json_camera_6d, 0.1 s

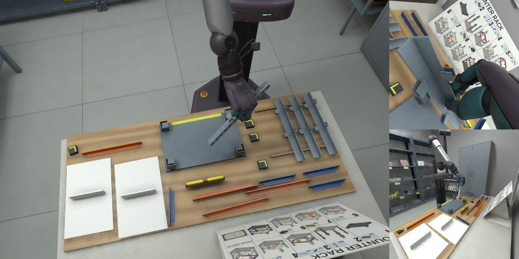R 145 -49 892, -5 54 84, 56 71 -43, 0, tips 16 38 124, 24 52 126, 7 52 126, -10 42 57, -22 42 52. Base. Camera 992, -5 -47 -88
{"arm": {"position": [0.145, -0.049, 0.892], "rotation": [0.827, -0.452, 0.335, 0.561, 0.710, -0.425], "gripper": 0.000, "thumb": [0.016, 0.038, 0.124], "index": [0.024, 0.052, 0.126], "middle": [0.007, 0.052, 0.126], "ring": [-0.010, 0.042, 0.057], "little": [-0.022, 0.042, 0.052]}, "base": [0.000, 0.000, 0.000]}

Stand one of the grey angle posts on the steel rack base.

{"arm": {"position": [0.120, -0.042, 0.885], "rotation": [0.916, -0.359, 0.179, 0.400, 0.793, -0.459], "gripper": 0.000, "thumb": [0.016, 0.047, 0.121], "index": [0.023, 0.047, 0.124], "middle": [0.006, 0.048, 0.124], "ring": [-0.011, 0.042, 0.057], "little": [-0.021, 0.041, 0.052]}, "base": [0.000, 0.000, 0.000]}
